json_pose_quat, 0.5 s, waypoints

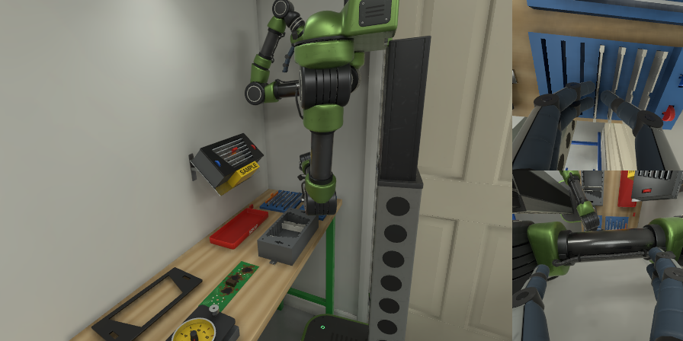R 253 -231 1513, 0 0 -100, 100 0 0, 126, tips 0 -75 146, 12 74 147, -12 74 147. L 211 -265 899, 0 0 -100, -12 -99 0, 7, tips 0 13 146, 12 -12 147, -12 -11 146. Base. Camera -54 969 1471, 40 -86 -31, -92 -40 -7
{"right": {"position": [0.253, -0.231, 1.513], "rotation": [0.001, -0.707, -0.707, 0.000], "gripper": 0.126, "thumb": [0.000, -0.075, 0.146], "index": [0.012, 0.074, 0.147], "middle": [-0.012, 0.074, 0.147]}, "left": {"position": [0.211, -0.265, 0.899], "rotation": [0.002, -0.998, 0.060, 0.001], "gripper": 0.007, "thumb": [0.000, 0.013, 0.146], "index": [0.012, -0.012, 0.147], "middle": [-0.012, -0.011, 0.146]}, "base": [0.000, 0.000, 0.000]}

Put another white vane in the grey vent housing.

{"right": {"position": [0.253, -0.229, 1.513], "rotation": [0.000, -0.707, -0.707, 0.000]}, "left": {"position": [0.211, -0.265, 0.881], "rotation": [0.003, -0.998, 0.060, 0.000], "gripper": 0.006, "thumb": [0.000, 0.012, 0.145], "index": [0.012, -0.011, 0.147]}}
